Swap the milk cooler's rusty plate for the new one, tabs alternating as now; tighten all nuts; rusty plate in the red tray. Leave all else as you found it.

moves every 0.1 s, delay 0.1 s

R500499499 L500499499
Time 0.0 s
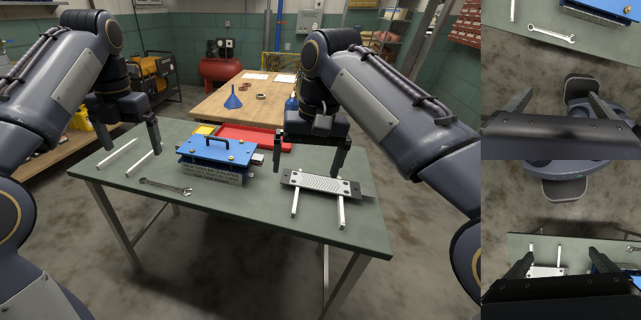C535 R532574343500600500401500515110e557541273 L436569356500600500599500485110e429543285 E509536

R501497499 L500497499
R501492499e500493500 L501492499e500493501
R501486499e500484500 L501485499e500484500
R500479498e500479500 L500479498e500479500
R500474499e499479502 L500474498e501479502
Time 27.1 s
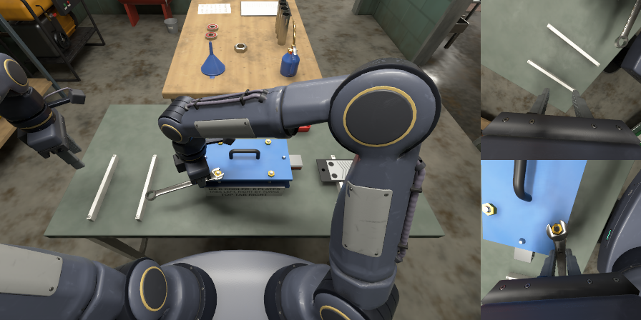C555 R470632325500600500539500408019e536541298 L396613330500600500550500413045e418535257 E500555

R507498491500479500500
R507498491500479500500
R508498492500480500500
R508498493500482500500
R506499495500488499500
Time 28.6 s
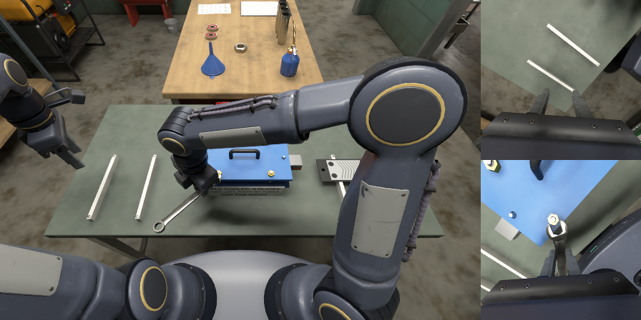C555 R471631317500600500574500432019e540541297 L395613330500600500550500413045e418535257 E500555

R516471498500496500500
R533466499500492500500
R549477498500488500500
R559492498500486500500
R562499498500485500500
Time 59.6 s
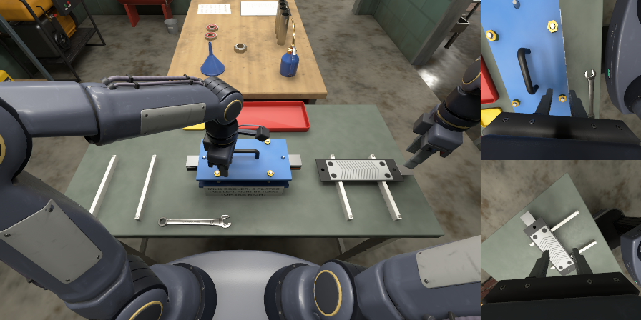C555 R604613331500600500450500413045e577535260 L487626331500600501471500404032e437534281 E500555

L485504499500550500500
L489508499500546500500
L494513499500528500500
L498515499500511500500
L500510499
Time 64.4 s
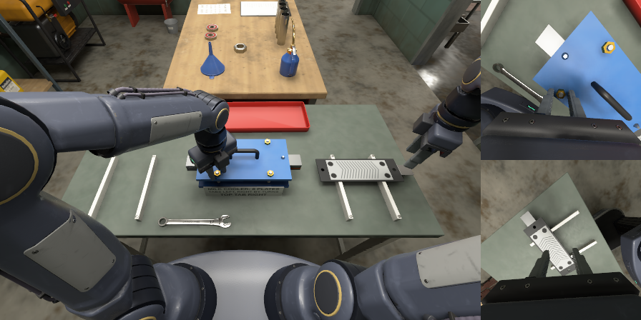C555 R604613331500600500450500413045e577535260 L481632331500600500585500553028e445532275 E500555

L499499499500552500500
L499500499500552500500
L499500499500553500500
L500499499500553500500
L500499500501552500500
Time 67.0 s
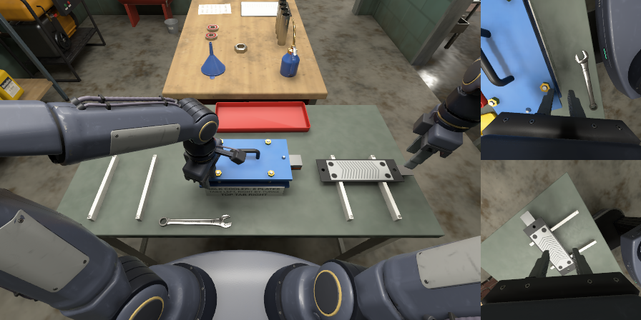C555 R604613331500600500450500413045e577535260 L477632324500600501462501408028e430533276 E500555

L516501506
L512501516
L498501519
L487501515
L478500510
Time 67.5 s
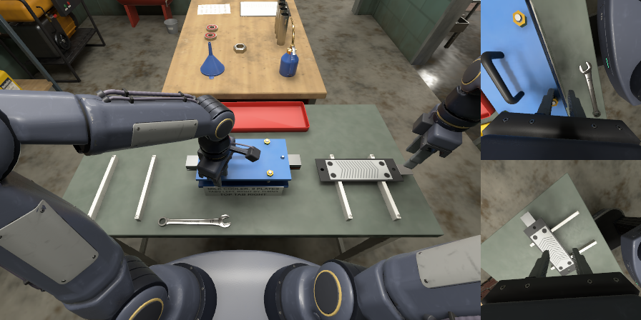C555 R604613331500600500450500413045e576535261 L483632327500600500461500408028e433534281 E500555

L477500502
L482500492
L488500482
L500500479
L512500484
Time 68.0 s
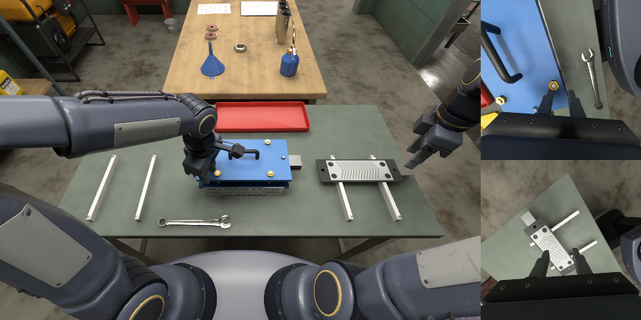C555 R604613331500600500450500413045e577535260 L475632327500600501462501408028e430534276 E500555

L520500490
L521500496
L517501506
L512501516
L499501520
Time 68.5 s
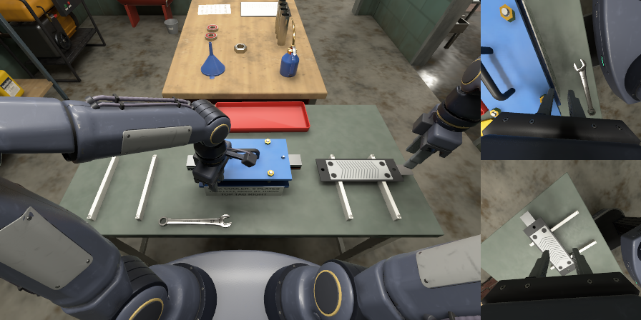C555 R604613331500600500450500413045e577535261 L482632324499600500461500408027e433534279 E500555

L488501515
L487501511
L494500506
L500499503
hold
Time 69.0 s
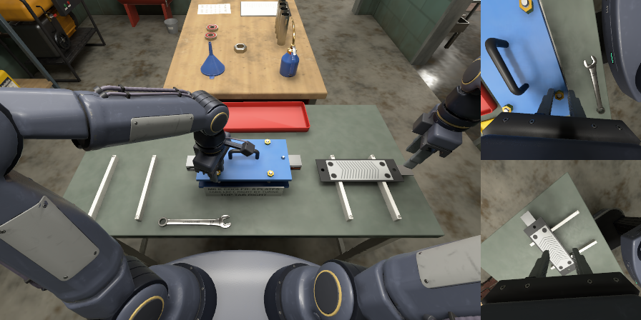C555 R604613331500600500450500413045e577535260 L481632330500600500461500408028e434535282 E500555

hold
hold
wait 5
L499497500500489500500
L500495500500480500472
L500496499500486500500
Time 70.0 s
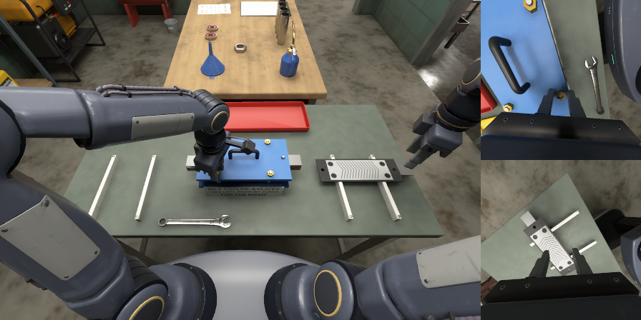C555 R604613331500600500450500413045e577535260 L481632331500600500467500405028e434534282 E500555

hold
hold
hold
hold
hold
hold
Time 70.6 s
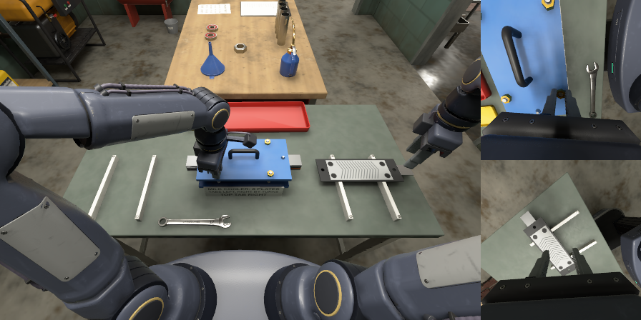C555 R604613331500600500450500413045e577535260 L481631331500600500479500402016e434534281 E500555

L499500499500477499500e505498496
L499499499500454499500
L499499499500447500500
L499499499500445500500
L499499499500446500500
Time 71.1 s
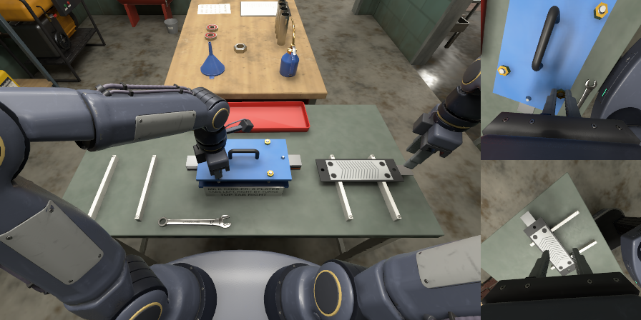C555 R604613331500600500450500413045e577535260 L481631331500600500542500409016e436533279 E500555

L499499499500447500500
L500499499500446500500
L500499499500446500500
L499499499500447499500
L499498499500446499500
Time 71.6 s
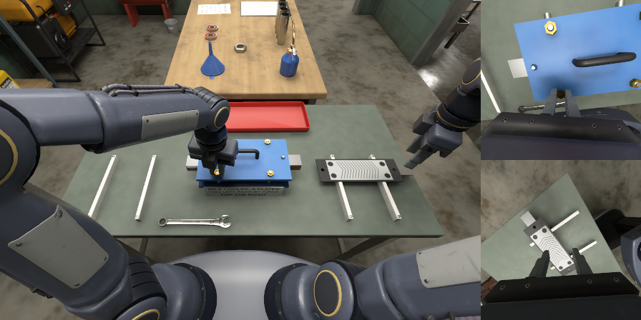C555 R604613331500600500450500413045e577535260 L481631331500600500599500488016e440532277 E500555

L499498499500446500500
L499499499500450500500
L500500499500469500500
L500500499500488500500
hold
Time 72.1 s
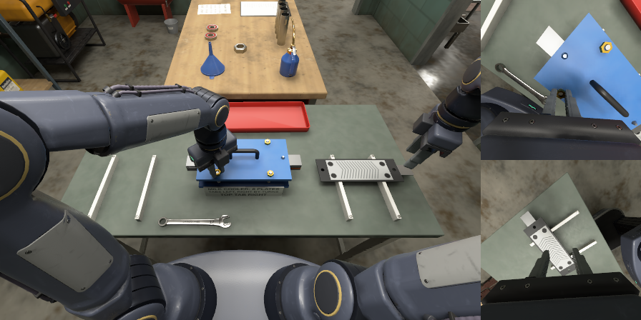C555 R604613331500600500450500413045e577535260 L481631331500600500579500562016e444532275 E500555

L499499499
L499498499
L499492499
L499483501500503500500
L495473513501513500500
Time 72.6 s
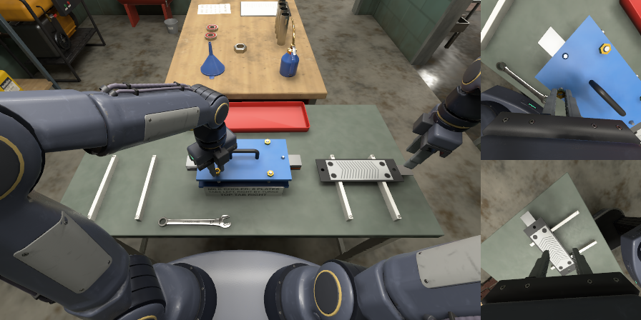C555 R604613331500600500450500413045e577535260 L481628331500600500579500562016e443531274 E500555

L490469528501525500500e499502506
L485479543500535500500
L482494552500539501500
L480500558500542500500
L480500557500542500500
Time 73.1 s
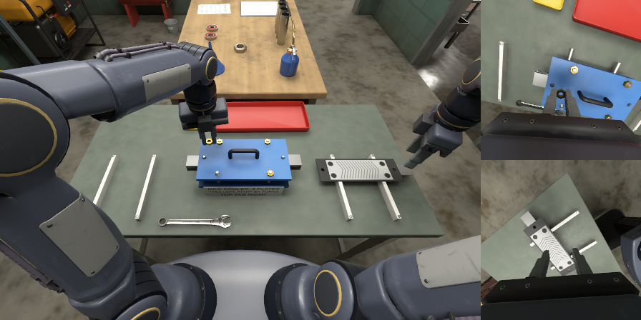C555 R604613331500600500450500413045e577535260 L474618352500600500599500510016e444533282 E500555

L480499556501542500500
L481500556501542500500
L481505556501543500500
L481510554501543500500
L482518552501540500500
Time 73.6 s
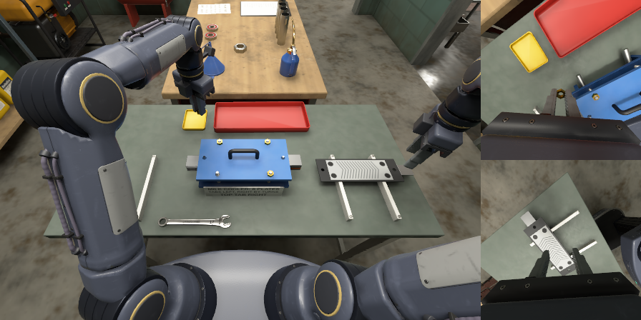C555 R604613331500600500450500413045e577535260 L464620383500600499576499435016e445546306 E500555

L484527549501538500500
L486537544501535500500
L487543539501532500500
L489544534502529500500
L490542530502526500500
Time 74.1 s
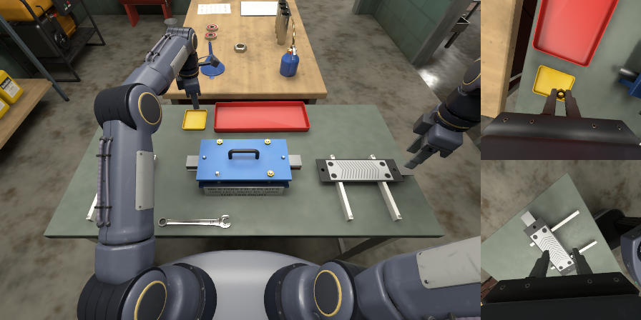C555 R604613331500600500450500413045e577535260 L456638407500600499521499402016e444572329 E500555

L494529520502518500500
L498511507
hold
hold
hold
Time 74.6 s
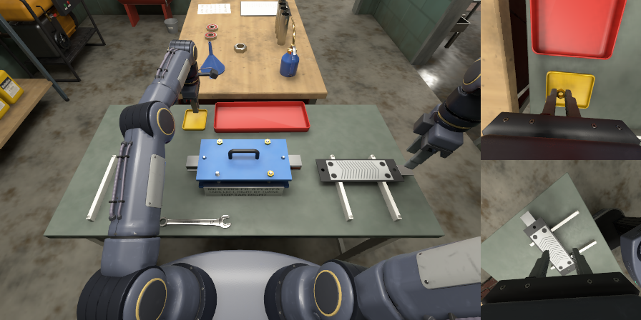C555 R604613331500600500450500413045e577535260 L454648415500600501500501400016e446588336 E500555

hold
hold
L501499498
hold
hold
hold
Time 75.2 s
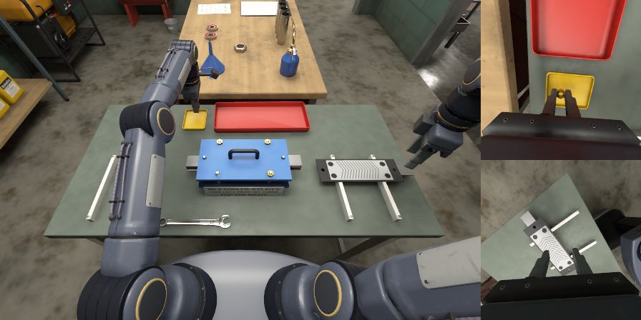C555 R604613331500600500450500413045e577535260 L454648415500600501500501400016e446588336 E500555

L499508498
L500516499499500500500
L500518499
L500515499
L499509499
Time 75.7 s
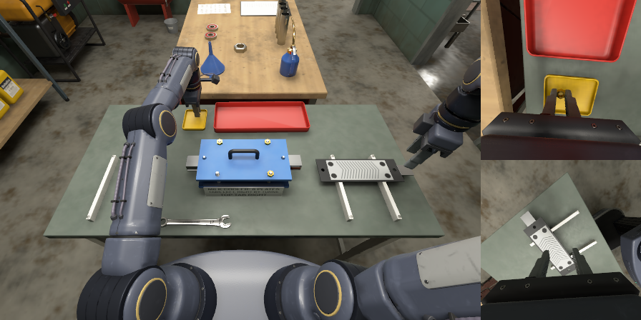C555 R604613331500600500450500413045e577535260 L454655415500600500500500400016e446591337 E500555

L499506498500501500510
hold
L500500499
hold
hold
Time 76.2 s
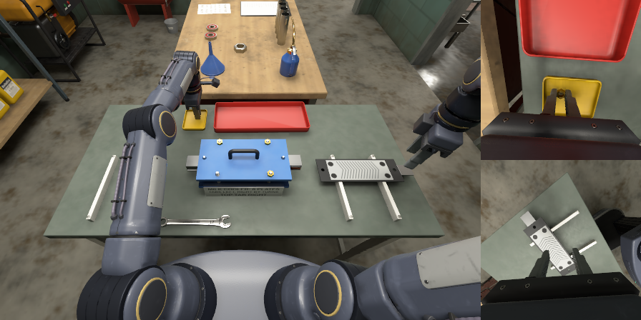C555 R604613331500600500450500413045e577535260 L454657415500600500499500400016e446591337 E500555

hold
hold
hold
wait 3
L499490499
L501479497500500500503
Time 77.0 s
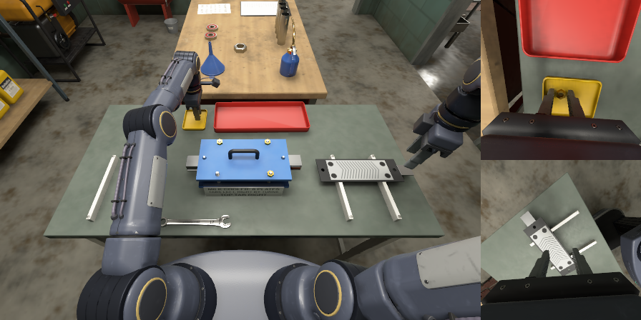C555 R604613331500600500450500413045e577535260 L454657415500600500499500400026e446592337 E500555

L509464486500502500500
L517452475500504500500
L521445469501505500500
L523447468500506500500
L527452464500506500500
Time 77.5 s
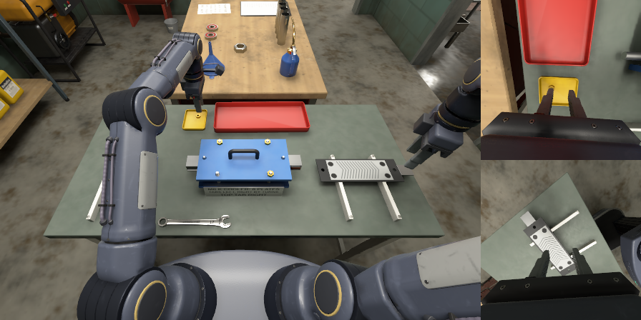C555 R604613331500600500450500413045e577535260 L460637406500600501495501400029e446572329 E500555

L530462459499506500500
L533473454499506500500
L537482451500506500500
L538491449500506500500
L539497447499506499500
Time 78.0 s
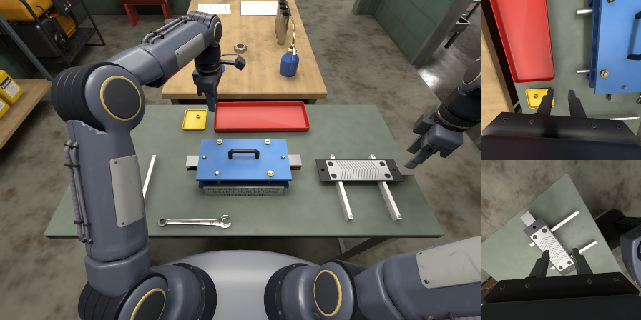C555 R604613331500600500450500413045e577535260 L478619384500600501483501401029e447551312 E500555

L539500447499505499500
L539500447500505500500
L539499448500506500500
L538499448499506500500e511489479
L538499448499505500500
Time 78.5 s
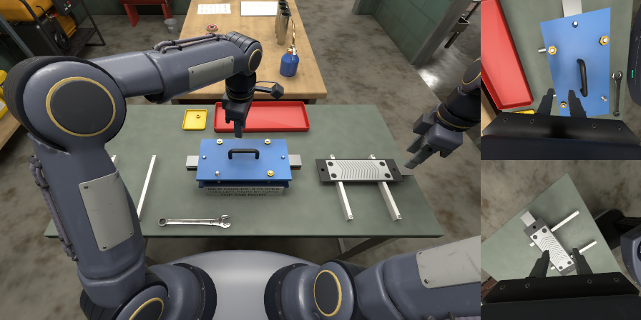C555 R604613331500600500450500413045e577535260 L499619356500600501473501404029e449541298 E500555

L538502449500505500500
L531517458500506499500
L523532467499506499500
L511531483499504500500
L503521495
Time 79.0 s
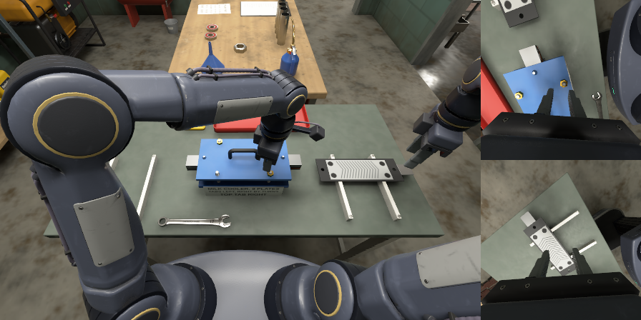C555 R604613331500600500450500413045e577535260 L517626332500600500463500407029e456538292 E500555

L499511499
R499499499 L499504499
L499501499
hold
hold
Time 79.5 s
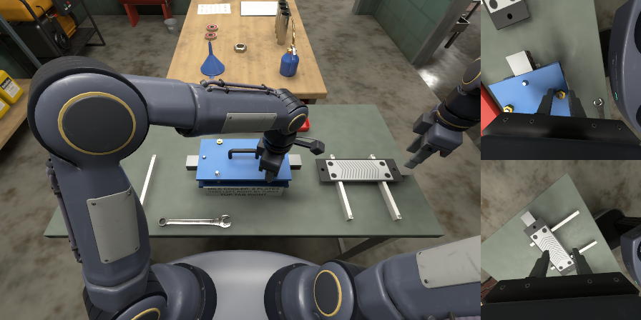C555 R604613331500600500450500413045e577535260 L518632331500600500461500408029e458539294 E500555

hold
hold
L498500500
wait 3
L498499496
L496499493
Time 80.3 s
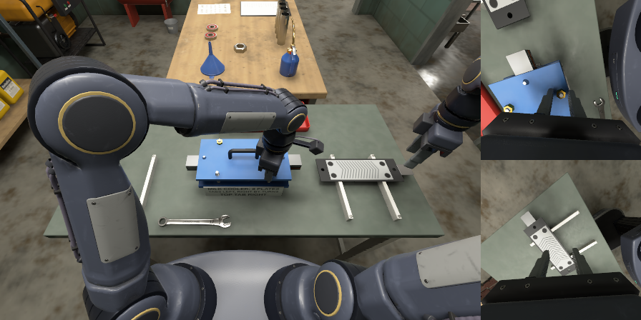C555 R604613331500600500450500413045e577535260 L518632331500600500461500408029e458539294 E500555

L490499495
L484499499
L482499492
L487500483
L501500479
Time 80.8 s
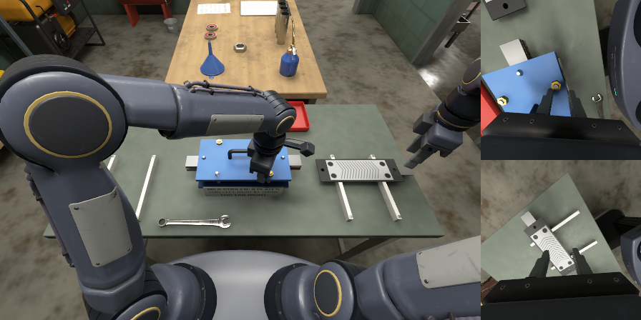C555 R604613331500600500450500413045e577535260 L512632328500600501462500408029e454538291 E500555

L512499484
L520500489
L522500496
L517500507
L512500517
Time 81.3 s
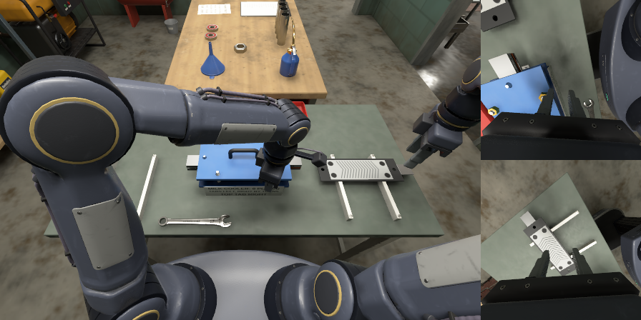C555 R604613331500600500450500413045e577535261 L519632323499600499462499408028e457537291 E500555

L497500519
L486500514
L477500509
L477500502
L482500492
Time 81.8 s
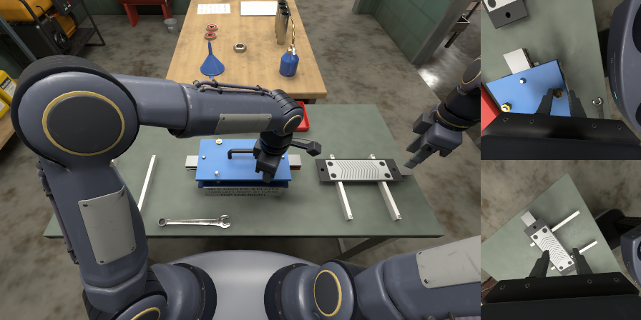C555 R604613331500600500450500413045e577535260 L516632330501600500461501408030e456539293 E500555

L488500482
L501500479
L512500484
L520500490
L521500497
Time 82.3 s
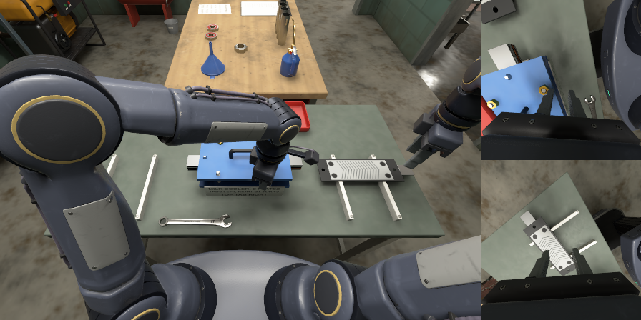C555 R604613331500600500450500413045e577535261 L515632324499600500462500408028e454537290 E500555

L516500507
L511501517
L497501519
L487500514
L487500511
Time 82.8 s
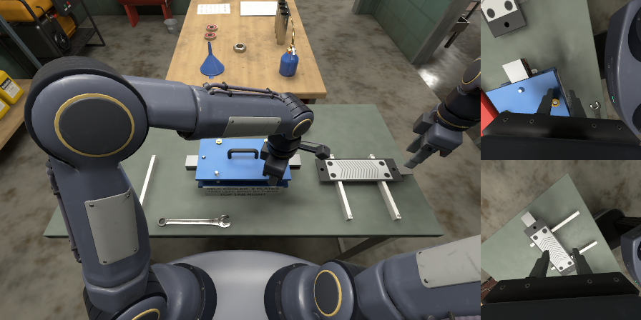C555 R604613331500600500450500413045e576535260 L520632328500600500461500408029e458539293 E500555

L495500506
L500499504
hold
hold
hold
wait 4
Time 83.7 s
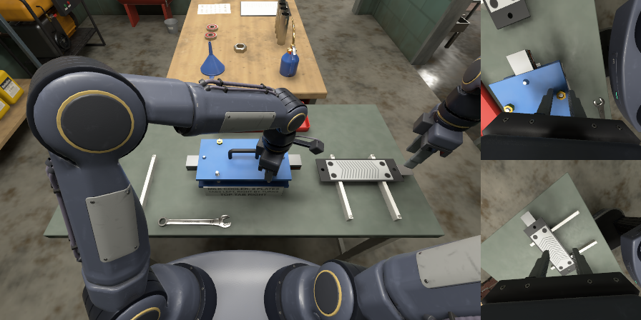C555 R604613331500600500450500413045e577535260 L518632331500600500461500408029e458539294 E500555

hold
L499497499500489500500
L499495498500481499471
L499496499500486499500
L499499499500495500500
hold
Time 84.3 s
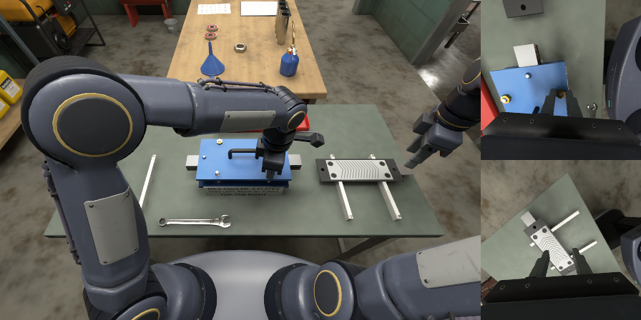C555 R604613331500600500450500413045e577535260 L518631331500600500480500402017e458539293 E500555

hold
hold
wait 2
L499499499500477500500e507497492
L499499499500455500500
L499499499500446500500
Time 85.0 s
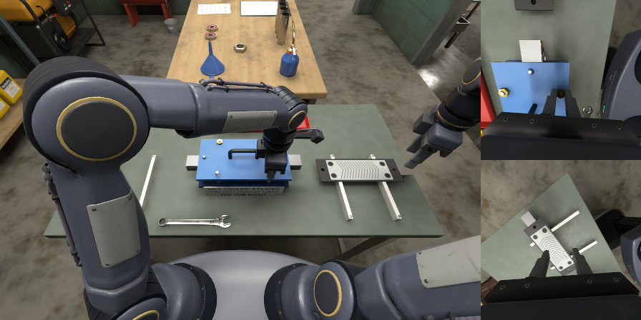C555 R604613331500600500450500413045e577535260 L518631331500600500502500400016e459538291 E500555

L499499499500446500500
L499499499500447500500
L499498499500445500500
L499498499500447500500
L499499499500446500500
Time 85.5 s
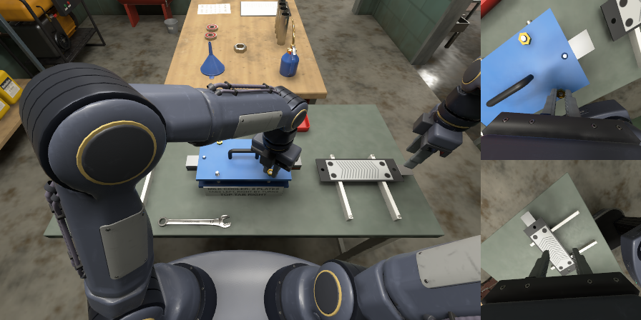C555 R604613331500600500450500413045e577535260 L518631331500600500586500449016e465537285 E500555

L499499499500445500500
L499499499500447500500
L499499499500447499500e515500485
L499499499500451499500
L499499499500470500500
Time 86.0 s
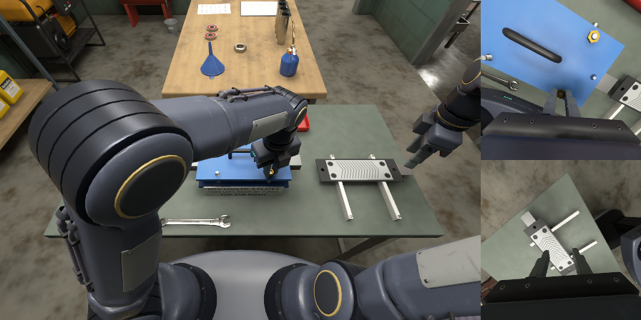C555 R604613331500600500450500413045e577535260 L518631331501600500588500547016e472536278 E500555

L499499499500490500500
hold
hold
L499492499
L497483501500502500500
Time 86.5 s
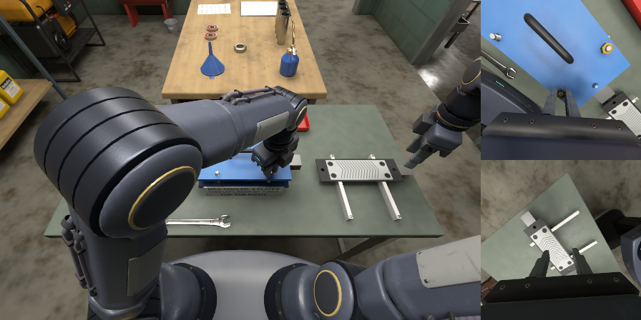C555 R604613331500600500450500413045e577535260 L518630331500600500579500562016e474537276 E500555

L488473513501513500500
L476469526501526501500
L465479538500535500500
L459493545500539500500
L456499549500541500500
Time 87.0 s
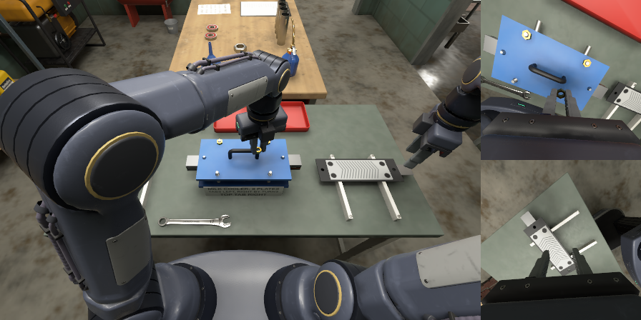C555 R604613331500600500450500413045e577535261 L507618344500600500597500524016e466535281 E500555

L456500548500541501500
L455500550501543501500
L456500548501542500500
L456502548500542500500
L456506548500543500500
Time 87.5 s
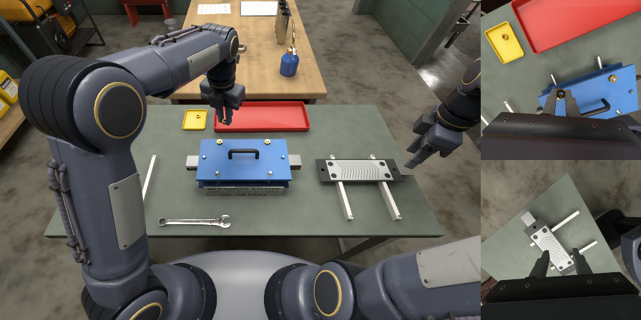C555 R604613331500600500450500413045e577535260 L483619371500600500586500449016e455541298 E500555

L459515545501541500500
L461525543501539500500
L466536538501535500500
L469546535501532500500
L471550532501530500500
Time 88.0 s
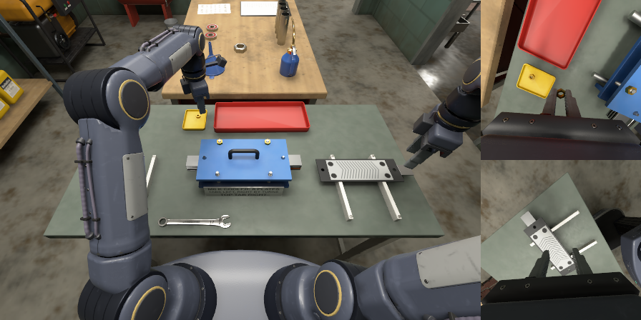C555 R604613331500600500450500413045e577535260 L462632395500600499531499405016e446557318 E500555

L475548528501527500500
L485531516501517500500
L496509504
hold
hold
